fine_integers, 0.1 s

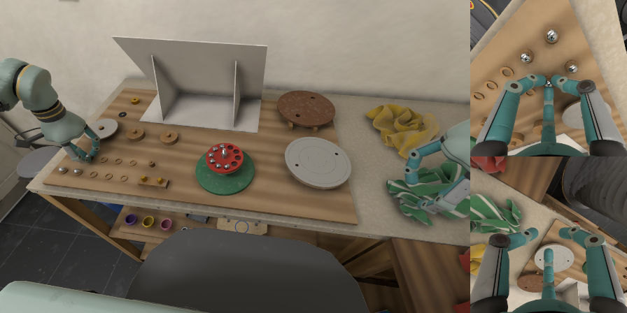R 325 -292 1047, 0 0 -100, 0 100 0, 40, tips 0 -28 146, 24 14 147, -24 14 147. L 432 503 888, 0 0 -100, 11 99 0, 11, tips 0 14 146, 12 -7 146, -12 -7 146. Base. Head 8 50. Camera 101 12 1357, 63 9 -77, 14 -99 0
32491,-29236,104732,-39,-31384,-13,3954,0,-2782,14640,2403,1387,14663,-2403,1386,14663,43155,50262,88782,-1799,-31360,-27,1122,0,1382,14626,1163,-694,14649,-1171,-665,14641,0,0,0,1401,8738

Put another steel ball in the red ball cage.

32488,-29244,104732,-39,-31385,-23,3991,0,-2823,14630,2430,1415,14674,-2429,1414,14674,43145,50058,90643,-1800,-31365,-25,0,0,779,14377,357,-235,14249,-471,-261,14273,2,-3,-1,1394,8737
